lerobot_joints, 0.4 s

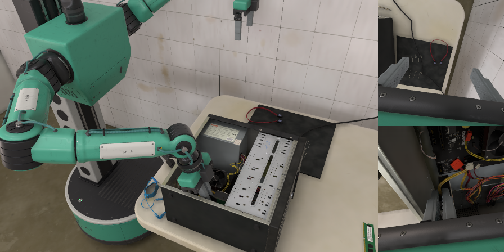R joints 104 47 -111 89 86 -64 43, 718 -317 146, 34 0 -94, -1 100 0, 6. L joints 127 39 -108 86 117 -98 44, 611 245 386, 0 0 -100, 0 100 0, 110. Torso joints 526. Camera 975 -825 915, -38 65 -66, 89 46 -7
{"right_j1.pos": 103.9, "right_j2.pos": 47.3, "right_j3.pos": -111.0, "right_j4.pos": 89.1, "right_j5.pos": 85.9, "right_j6.pos": -64.3, "right_j7.pos": 42.8, "right_grip.pos": 6, "left_j1.pos": 126.7, "left_j2.pos": 39.0, "left_j3.pos": -108.0, "left_j4.pos": 85.7, "left_j5.pos": 117.3, "left_j6.pos": -98.3, "left_j7.pos": 44.3, "left_grip.pos": 100, "t1.pos": 526.0}

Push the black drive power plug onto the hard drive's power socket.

{"right_j1.pos": 104.2, "right_j2.pos": 47.5, "right_j3.pos": -110.7, "right_j4.pos": 89.1, "right_j5.pos": 85.9, "right_j6.pos": -64.4, "right_j7.pos": 42.6, "right_grip.pos": 0, "left_j1.pos": 126.7, "left_j2.pos": 39.1, "left_j3.pos": -108.0, "left_j4.pos": 85.8, "left_j5.pos": 117.3, "left_j6.pos": -98.3, "left_j7.pos": 44.3, "left_grip.pos": 100, "t1.pos": 526.1}
